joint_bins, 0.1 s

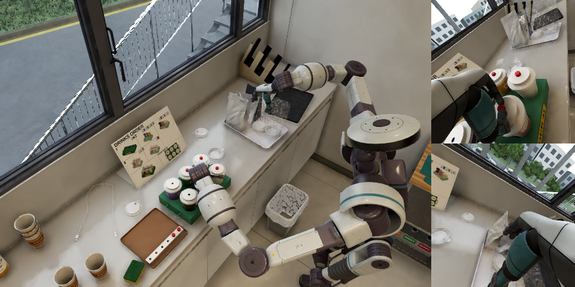R joints 148 82 -115 125 -116 91 -101, 583 -470 340, 0 -1 -100, 77 -64 0, 116, tips 21 -10 153, 30 126 155, 6 126 155. L joints 80 29 -54 87 78 -70 -23, 785 2 157, 2 -6 -100, -36 93 -6, 4, tips 24 -40 133, 27 -72 135, 9 -55 79. Torso joints 502. Base. Camera 431 1090 1579, 18 -68 -71, -96 -27 1

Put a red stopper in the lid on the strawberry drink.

128 128 128 128 128 128 128 249 128 128 128 128 128 128 128 128 128 128 128 128 128 128 128 128 0 128 128 128 128 128 128 128 128 128 128 128 128 128
